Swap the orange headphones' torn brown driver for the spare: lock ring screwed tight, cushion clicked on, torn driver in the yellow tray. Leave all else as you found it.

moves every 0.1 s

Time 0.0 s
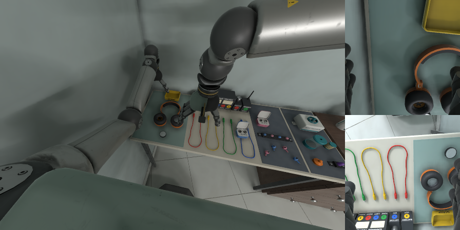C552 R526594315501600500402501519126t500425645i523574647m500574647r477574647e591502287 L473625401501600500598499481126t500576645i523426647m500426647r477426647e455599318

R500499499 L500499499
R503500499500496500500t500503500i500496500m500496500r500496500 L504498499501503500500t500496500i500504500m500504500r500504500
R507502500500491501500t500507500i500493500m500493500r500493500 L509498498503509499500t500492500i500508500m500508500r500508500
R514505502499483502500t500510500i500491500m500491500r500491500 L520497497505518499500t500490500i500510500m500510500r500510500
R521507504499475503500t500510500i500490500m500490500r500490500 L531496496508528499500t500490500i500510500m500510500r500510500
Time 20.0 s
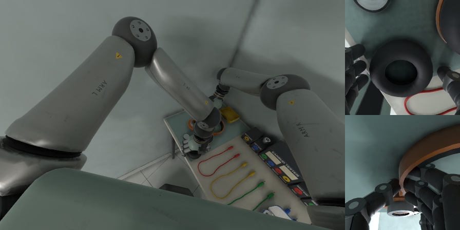C552 R552649362465589470565500424000t500490644i523511643m500506647r477509646e574553309 L530652306500600500600500499096t500557645i523444647m500443647r477444647e477528322

L499491500
Rt500522488i500492496m500483491r500488494 L500484502500501500500
Rt500525485i500490495m500481490r500486493 L501478504500504500500t500499500i500501500m500501500r500501500
L502477514500510500500t500496500i500504500m500505500r500504500
Rt500520489i500493497m500484492r500489495 L503480526500516499500t500492500i500507500m500508500r500508500e495482495
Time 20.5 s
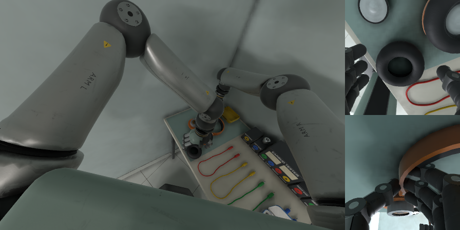C552 R552649362465589470565500424000t500490643i523511643m500506647r477509646e574553309 L530642311500600500599500489091t500555645i523446647m500446647r477447647e475521321

L505484536500522499500t500489500i500510500m500510500r500510500e497486495
Rt500523487i500491496m500482491r500487494 L507488543500526500500t500491500i500511500m500511500r500511500e497497500
Rt500520490i500493497m500484492r500489495 L507490546500528500500t500493500i500505500m500505500r500505500e499505503
L507490547500529500500t500495500i500505500m500505500r500504500e499509504
Rt500521488i500492496m500483491r500488494 L506491544500528500500t500498501i500504500m500504500r500504500e500513505
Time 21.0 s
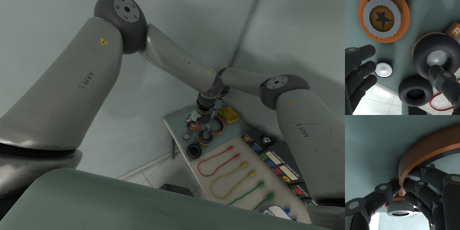C552 R552649362465589470565500424000t500489644i523511643m500506647r477508646e574553308 L534637333500600500585500447071t500545645i523457647m500457647r477457647e473519320

Rt500525485i500490495m500481490r500486493 L505492540500526500500t500504500i500501500m500501500r500501500e502515505
Rt500521488i500492496m500483491r500488494 L504493530500519499500t500501500i500501500m500501500r500501500e503513504
Rt500520490i500493497m500484492r500489495 L503495518500513499500t500497500e504509502
L501497509501507500500t500486499i500507500m500507500r500507500
Lt500499500i500501500m500501500r500501500
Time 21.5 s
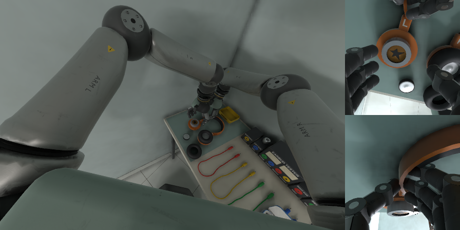C552 R552649362465589470565500424000t500489644i523511643m500506647r477508645e574553308 L537634347500600500563500423061t500540645i523462647m500462647r477462647e474524322

Lt500499500
Lt500503500i500497500m500497500r500497500
R499499498
L498503500
L497509501e499511504
L496515502e498520507
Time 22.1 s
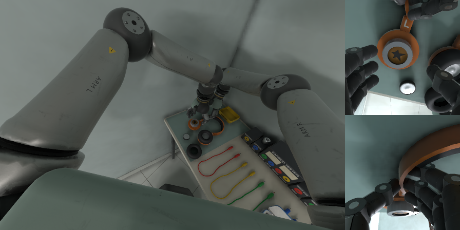C552 R552649362465589470565500424000t500489644i523511643m500506647r477508645e574553308 L536635348500600500564500423065t500542645i523459647m500459647r477460647e474525322

L495519502e499522507
L496520501
L498517500t500499500i500501500m500501500r500501500
L499512499t500495500i500505500m500505500r500505500
L499507498t500492500i500508500m500508500r500508500
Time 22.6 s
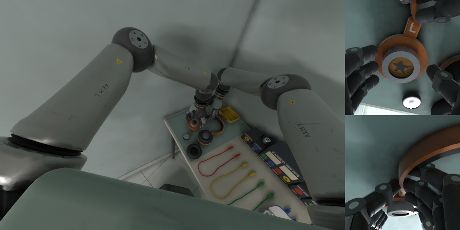C552 R552649362465589470565500424000t500489644i523511643m500506647r477508645e575553308 L535645349500600500564500423063t500541645i523461647m500461647r477461647e474533325

L499503499t500489500i500510500m500510500r500510500
L499501499t500488500i500511500m500511500r500511500
Lt500488500i500512500m500499500r500512500
Lt500490498i500504499m500506499r500504499
L500500499500499500500t500477492i500508497m500516496r500508497
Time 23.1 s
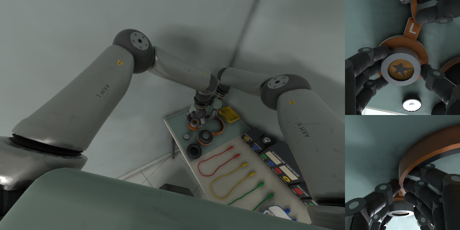C552 R552649362465589470565500424000t500489644i523511643m500506647r477508645e575553308 L535646349500600500564500423049t500532646i523474647m500465647r477474647e474534325

L499500499500485500500t500465483i500515494m500525493r500515494
L499499500500467500500t500465484i500516495r500516495
L499499501500453500500t500463482i500519494m500529492r500519494
Rt500521489i500492496 L499499500500446500500t500464483
Rt500520489 L498499500501444500500
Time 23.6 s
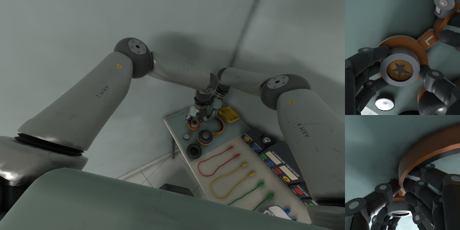C552 R552649362465589470565500424000t500489644i523511643m500506647r477508645e574553308 L535646349500600500594500466046t500529644i523475646m500465646r477475646e472540327

Rt500523487i500490496m500482491r500487495 L498499499501443501500
Rt500526484i500489494m500480489r500485493 L498499499500444501500
Rt500529481i500487493m500478488r500484492 L498499499500444500500
L498499499500444500500e497508502
Rt500529482 L498500499500444500500e500503500
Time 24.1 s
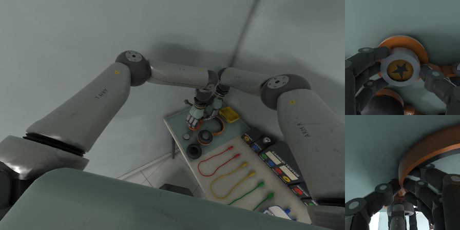C552 R552649362465589470565500424000t500490644i523511643m500506647r477508646e575553308 L535646349501600500568500573046t500530644i523475646m500466646r477475646e469547328

L498499499501444501500e503500499
L498499498501444501500e501501500
L498500498500444501500e502501500
L498500498500444500500t500463483i500518495r500517495e501502499
L498500498501443501500e503500499
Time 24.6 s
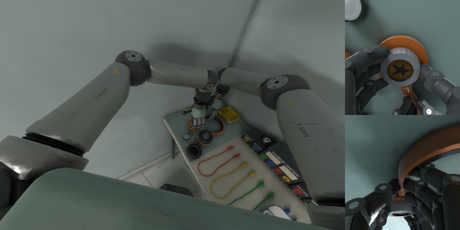C552 R552649362465589470565500424000t500490644i523511643m500506647r477509646e574553308 L535646350501600500470500595046t500530644i523475646m500466646r477475646e469547329

L498499497500444501500e501501500
L499500498500444500500e502500499
L499500498501444500500e502499499
L499499497501444501500e503501499
L499500497500444501500t500468487i500515496m500525494r500514496e502504500
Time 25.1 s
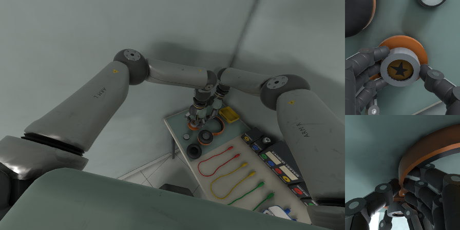C552 R552649362465589470565500424000t500490644i523511643m500506647r477509646e574553308 L534646349501600500402500519046t500529644i523475646m500466646r477475646e468547329

Rt500525485i500489495m500480489r500485493 L500500498500444501500t500486496i500506498m500511498r500506498e503502500
Rt500522488i500491496m500482491r500487494 L500500498500444501500t500501500i500500501m500500501r500500501e503501500
Rt500523487i500490495m500482490 L500499498500447501500i500499500m500499500r500499500e505501498
Rt500521489i500491496m500483491r500488494 L499500498500453501500
Rm500482491 L499500498500470501500t500499500i500499500m500499500r500499500
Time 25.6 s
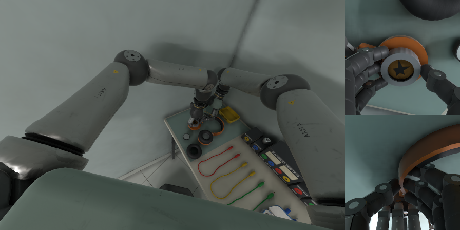C552 R552649362465589470565500424000t500489644i523511643m500506647r477509646e574553308 L535646349501600500424500435051t500532645i523474646m500464647r477474646e468548329

Rt500519490i500492496m500484492r500489495 L499500498500488500500t500501500i500498500m500498500r500498500
Lt500505500i500492500m500494500r500492500
Lt500511500i500485500m500491500r500485500
Li500485500r500486500
L500499499500501500500t500506500i500492500m500496500r500492501
